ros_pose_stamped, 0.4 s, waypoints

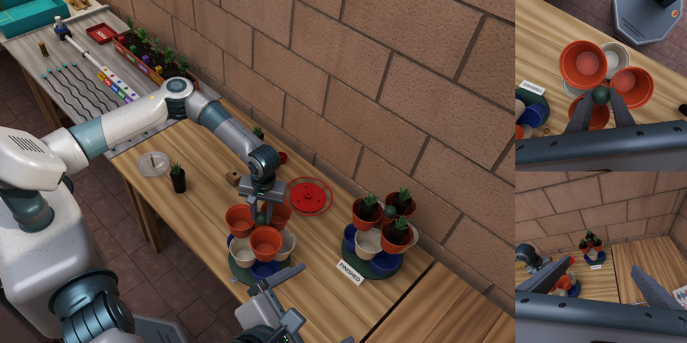R 409 -472 659, 80 18 -57, 1 -96 -29, 128. L 581 -52 264, 0 0 -100, -69 72 0, 34. Base. Camera 152 -647 1340, 37 53 -76, 84 -55 2
right_pose: {position: {x: 0.4086, y: -0.4721, z: 0.6586}, orientation: {x: -0.883, y: 0.059, z: -0.446, w: 0.133}}
right_gripper: {position: 0.1280}
left_pose: {position: {x: 0.5814, y: -0.0522, z: 0.2636}, orientation: {x: -0.372, y: 0.928, z: 0.000, w: 0.001}}
left_gripper: {position: 0.0341}
base: {forward: 0.0000, left: 0.0000, turn_left: 0.000}

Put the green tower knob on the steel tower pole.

right_pose: {position: {x: 0.4090, y: -0.4728, z: 0.6589}, orientation: {x: -0.883, y: 0.059, z: -0.447, w: 0.133}}
left_pose: {position: {x: 0.5812, y: -0.0526, z: 0.2605}, orientation: {x: 0.119, y: 0.993, z: 0.000, w: 0.000}}
left_gripper: {position: 0.0242}
base: {forward: 0.0000, left: 0.0001, turn_left: 0.000}
